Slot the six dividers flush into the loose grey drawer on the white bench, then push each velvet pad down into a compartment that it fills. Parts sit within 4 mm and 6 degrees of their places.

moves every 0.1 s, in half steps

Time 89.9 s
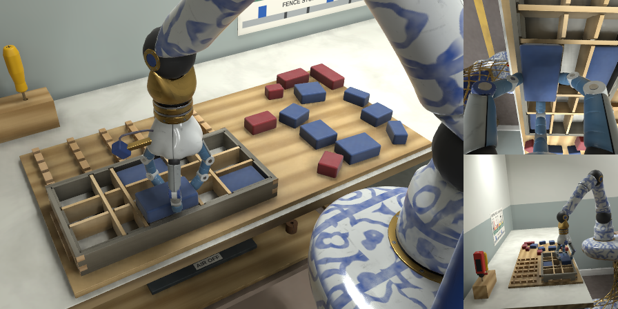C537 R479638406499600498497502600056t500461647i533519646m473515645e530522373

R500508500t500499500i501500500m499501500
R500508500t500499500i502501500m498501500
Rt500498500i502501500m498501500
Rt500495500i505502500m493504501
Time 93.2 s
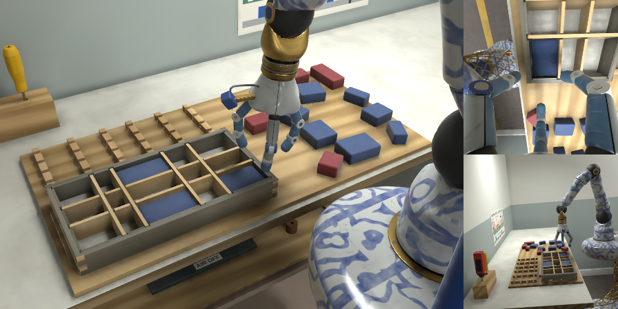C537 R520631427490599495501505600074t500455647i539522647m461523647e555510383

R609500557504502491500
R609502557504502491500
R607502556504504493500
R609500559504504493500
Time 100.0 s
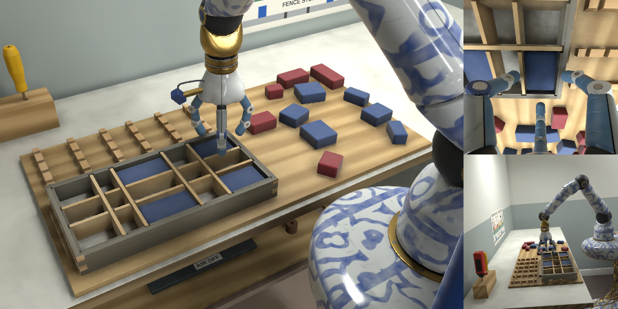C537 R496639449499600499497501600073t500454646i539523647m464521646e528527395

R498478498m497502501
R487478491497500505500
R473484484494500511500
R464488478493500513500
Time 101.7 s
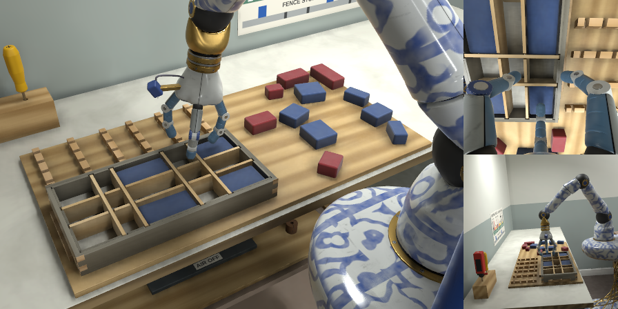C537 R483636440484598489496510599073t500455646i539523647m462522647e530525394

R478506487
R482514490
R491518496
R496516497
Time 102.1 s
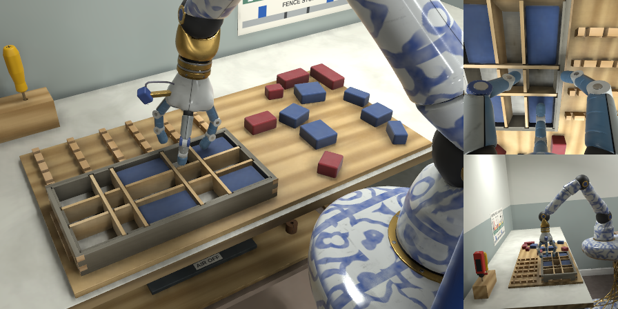C537 R479638438484598489496510599073t500455646i539523647m462522647e528527394

R500510498
hold
hold
hold
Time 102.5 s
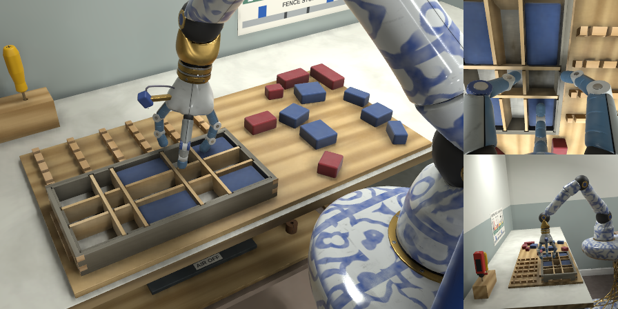C537 R478640438484598489496510599073t500455646i539523647m462522647e527528394

R500492500
R500486500
R500482500
R500484500498500500500
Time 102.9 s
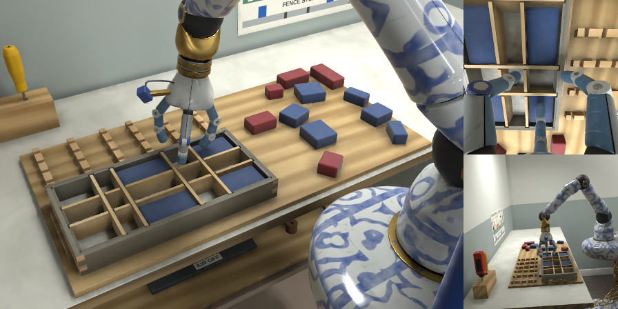C537 R478637438484598489496510599073t500455646i539523647m462522647e528526394

R502498502
R502512502
R500518500
R500514498
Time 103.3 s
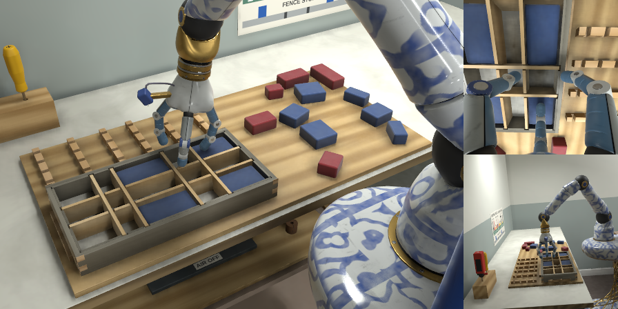C537 R478639438484598489497511599073t500455646i539523647m462522647e527527395

R500508500
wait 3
R500502500
R500506500
Rm499501500
hold
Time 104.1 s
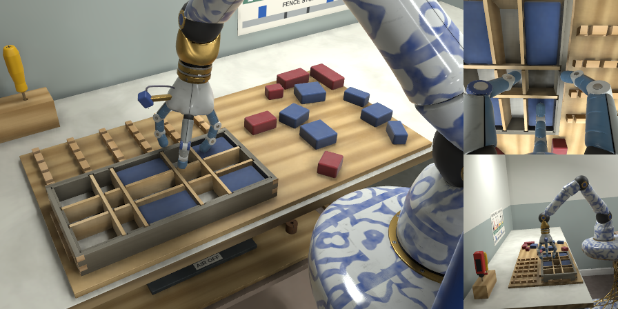C537 R479640438484598489497511599073t500455646i539523647m462521646e527528395

hold
R502488500
R506470501498502502500m498502501
R529460510498514500500m499501501
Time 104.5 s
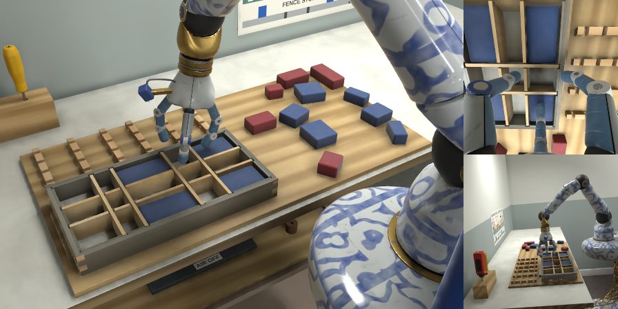C537 R480636438484598489499511599074t500455646i539523647m461523647e529526394

R557462520497528495500m500500501
R580474528496546491500m501499500
R593488533495560487500
R597496536495568485500e511492494
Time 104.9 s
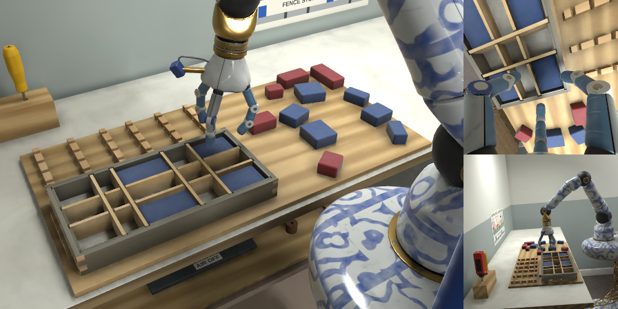C537 R498631445487599491536513592074t500455646i539522647m461522647e535521393

R599500536497570485500e507494495
R599500534496570487500e508494500
R601498535498570487500
R599500534501568486500
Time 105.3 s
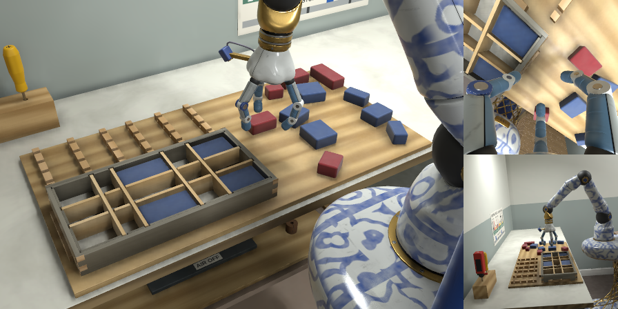C537 R520631453492600495579509560074t500455646i539522647m461522647e538520393

R599502536500568488500
R599504536500570488500
R597510534502568488500
R584520529504556491500
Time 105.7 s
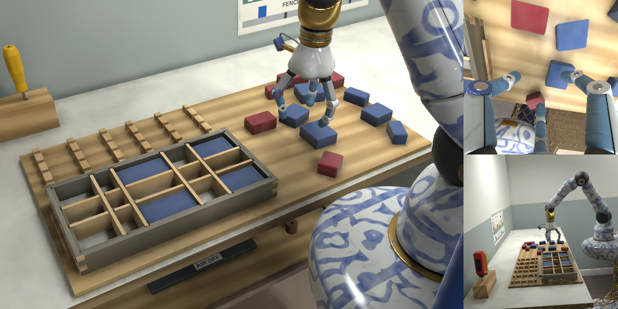C537 R541633461498600498599502513074t500455646i539522647m461522647e537521397

R567528524504544493500
R540530514501524496500
R517526506500508498500
R506516501
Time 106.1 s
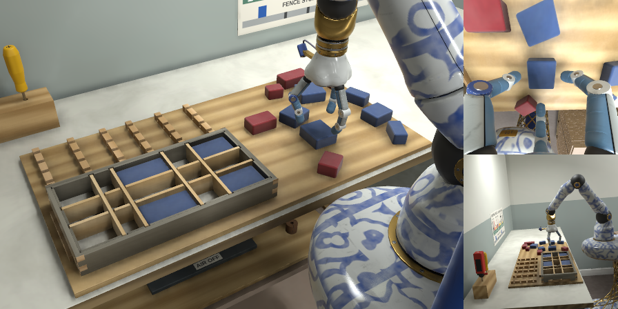C537 R548639464500600499600500497074t500455646i539522647m461522647e535525403

hold
hold
hold
R500506502
R500514502e489510506
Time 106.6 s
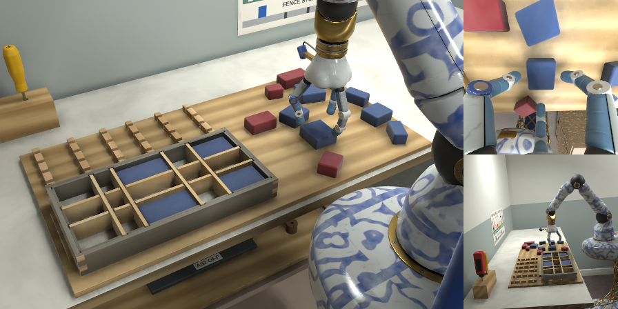C537 R548639464500600499600500497074t500455646i539522647m461522647e535526404

R500522500
R500526498
R500524500
R500520500t500503500i498499500m503499500
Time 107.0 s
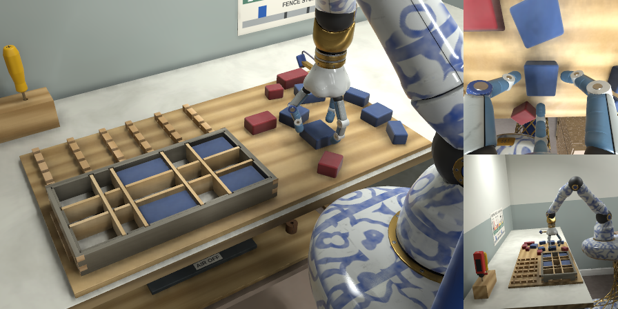C537 R548645464500600499600500497074t500455646i539522647m461522647e533529407

R500516500t500508500i493496500m507496500
R500510500t500502500i498499500m502499500
R500504500t500505499i492496498m507496498
Rt500509498i488493497m512493497
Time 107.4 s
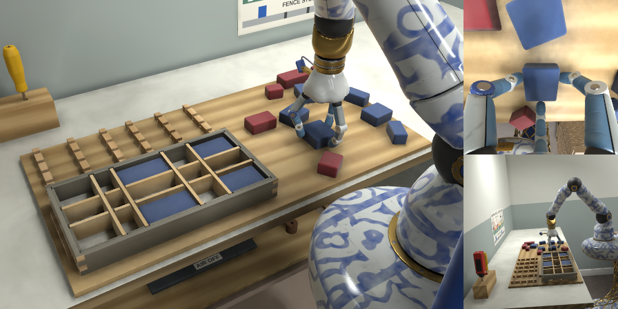C537 R548647464500600499600500497064t500460646i535521647m466520647e533530408

Rt500512498i485491496m514492496
Rt500511498i488491497
Rt500512497i488489496m509495497
hold
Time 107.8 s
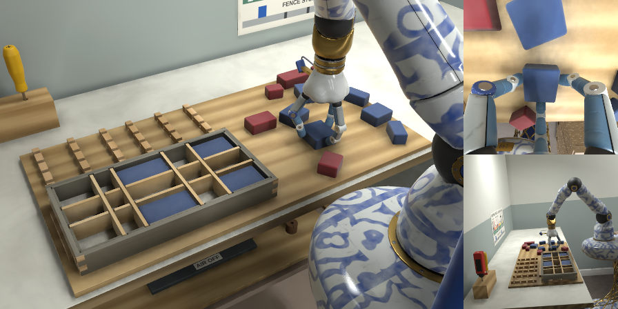C537 R548647464500600499600500497056t500462646i532521646m473516645e533530408

R500496500i488488496
R500482500
R500464500
R491442496
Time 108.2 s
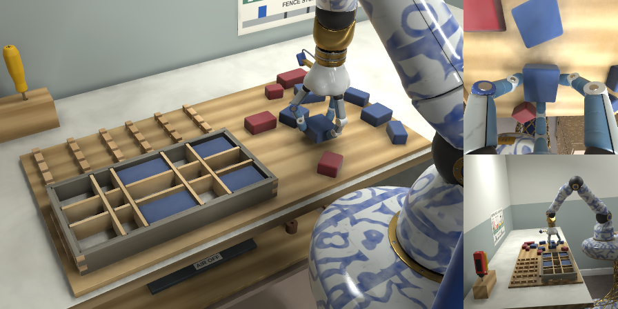C537 R548643464500600499600500497056t500462646i532520646m473516645e534528406

R477428491500498500500
R442438476500488500500i488487496m508495498
R406460461500478500500
R386482450498466500500
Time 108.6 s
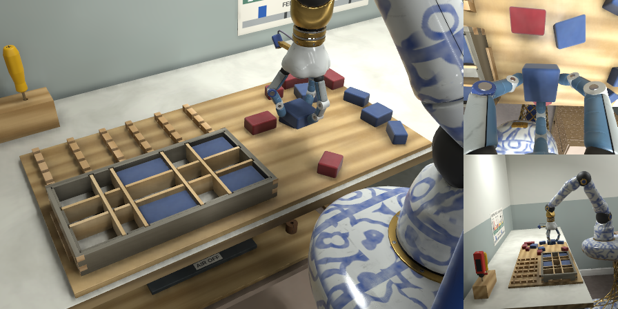C537 R533630457500600500600500509056t500462646i532520646m473516645e535521393

R382494448498454500500
R384498450500448500500e477506461
R384500448500448502500
R382502448498448502500i488487496
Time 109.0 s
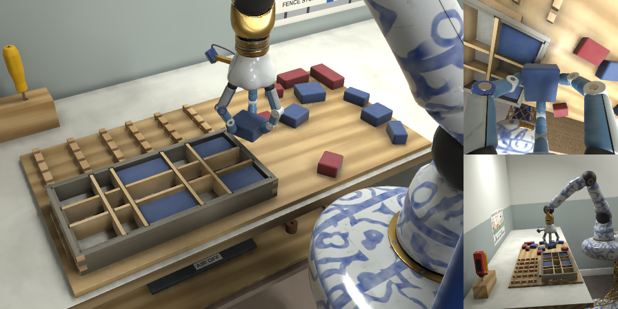C537 R511630447501600500591499542056t500462646i533520646m473516645e531522384

R384500450498446502500
R384500450500446502500
R384500448500448502500i488487496m506494498
R382500450500448502500
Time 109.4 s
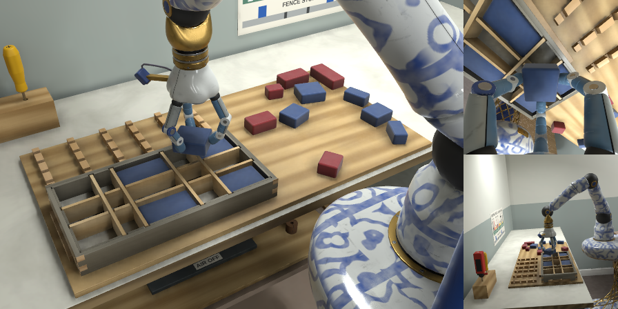C537 R482630434501600499562500578056t500461646i533519646m474516645e525526379

R382500450498446502500
R384500450497446504500e459538492
R386500450499448504500
R386502450499448504500
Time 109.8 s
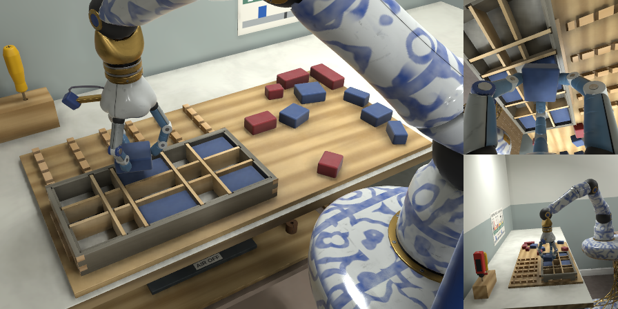C537 R456630422501600499526500597056t500461646i533519646m473516645e516535377

R389504453500450502500
R406508461500460502500
R425514469499472504500
R451518482499486504500
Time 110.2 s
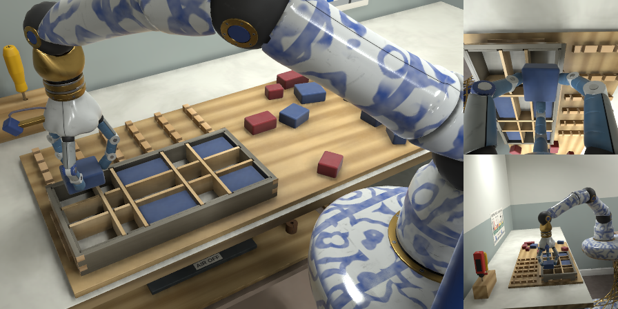C537 R439632413501600500500500600056t500461646i533519646m473516645e507547378

R475520493i489486496m505495498
R490514498
hold
hold
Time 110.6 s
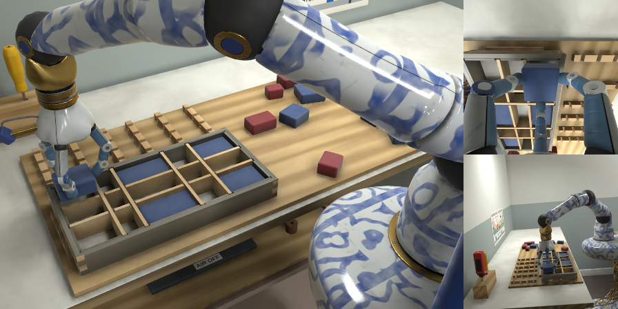C537 R435635412500600499499501600056t500461646i533519646m473515645e505550379

hold
R499504504500498502500
R497508505500496502500
R497512504
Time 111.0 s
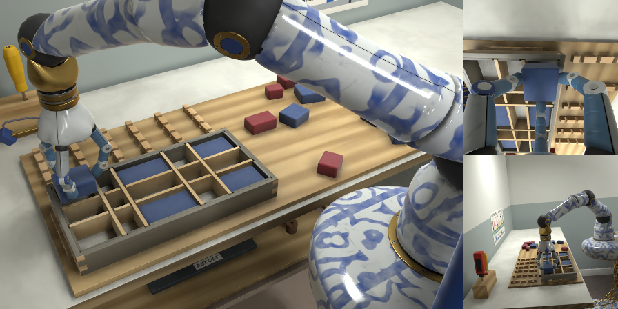C537 R435636413499600499497501600056t500461646i533519646m473515645e505550379

R500514500t500510498i491491497m503497499
R500512500t500503500i497497500m501499500
R500508500t500499500i501500500m499500500
R500508500500500498500t500499500i501500500m499501500
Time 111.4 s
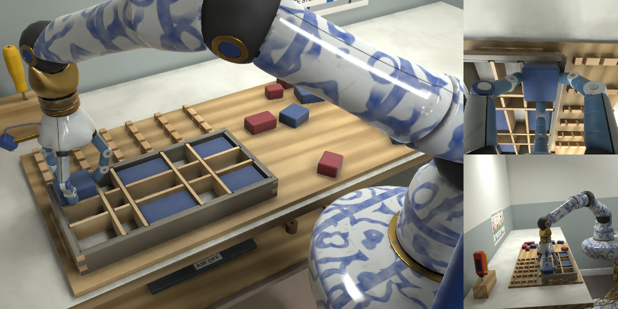C537 R434638413500600499497501600059t500459647i534520647m473516645e504552379

R500508500t500498500i502500500m498501500
Rt500498500i502501500m498501500
Rt500495500i505502500m494503500
Ri505503500m491505501
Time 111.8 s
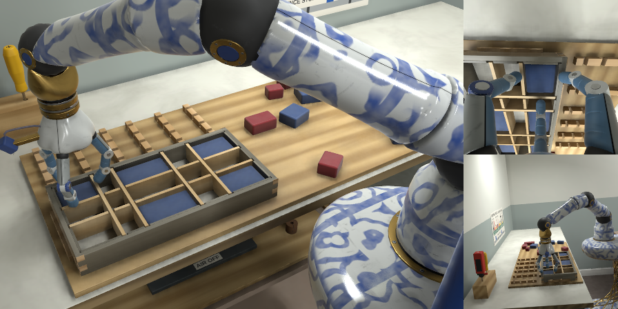C537 R434639413500600499497501600066t500456647i537521646m469518646e504553379

Rt500498500i503502500
Rm494503501
R496496497500500502500t500501500
R489490494497500505500m498501500
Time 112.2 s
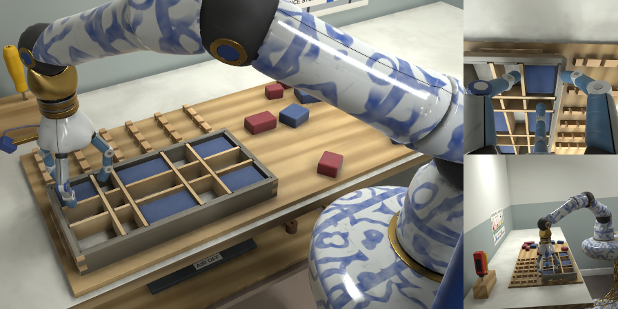C537 R434639412500600499497501600073t500455647i539522646m462522647e504552379

R480488486494500511500
R471490480493500515500
R466494477491500516500
R466500479491500516500
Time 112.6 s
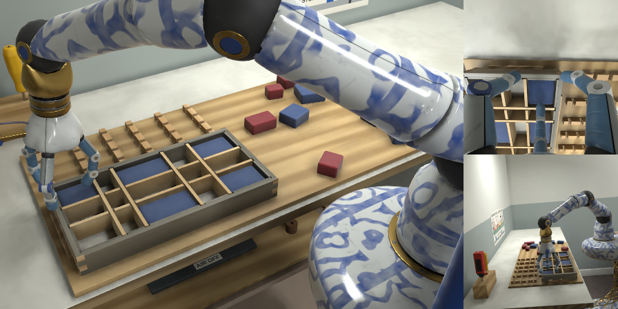C537 R427637408489599493497507600074t500455647i539522646m461522646e504551380

R476510485493500513500
R489518494496500507500
R496514497
hold
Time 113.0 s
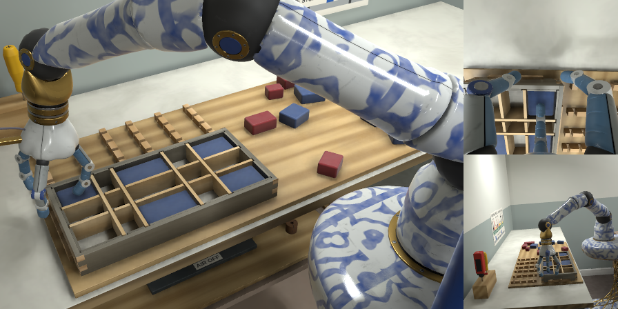C537 R424640406484598490496509599073t500455647i539522646m462522646e504552381

hold
hold
R500486500t500505500i496498500m504498501
R505470503t500503500m503498500
R527460520t500507499i491495499m509495499
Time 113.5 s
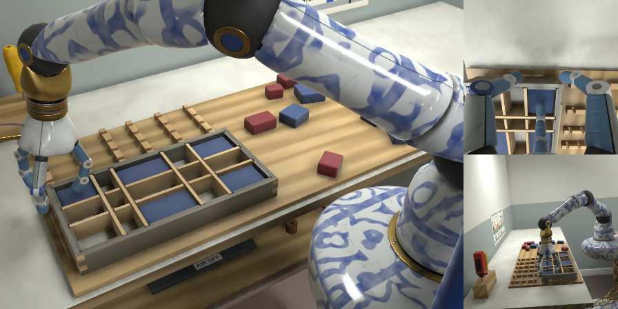C537 R425637406484598490496509599068t500458647i537521647m464521647e505550381

R552462537500498500500t500511498i486492497m514492497e528456504
R575474552500496498500t500502500i498499500m502499500
R591486563503494495500t500497501i504502501m496502501
R600494569503492495500
